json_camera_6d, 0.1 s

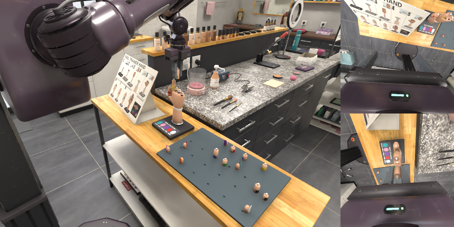R 32 -180 931, 0 86 51, 79 -31 53, 18. L -244 -359 924, -1 86 50, 71 36 -61, 110. Base. Camera 1437, 1 -86 -51
{"right": {"position": [0.032, -0.180, 0.931], "rotation": [-0.617, -0.400, 0.678, 0.787, -0.309, 0.534], "gripper": 0.018}, "left": {"position": [-0.244, -0.359, 0.924], "rotation": [0.707, -0.352, 0.614, 0.707, 0.361, -0.608], "gripper": 0.110}, "base": [0.000, 0.000, 0.000]}

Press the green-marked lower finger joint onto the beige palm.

{"right": {"position": [0.032, -0.164, 0.941], "rotation": [-0.624, -0.397, 0.673, 0.782, -0.312, 0.540], "gripper": 0.000}, "left": {"position": [-0.244, -0.359, 0.925], "rotation": [0.707, -0.352, 0.614, 0.707, 0.362, -0.607], "gripper": 0.110}, "base": [0.000, 0.000, 0.000]}
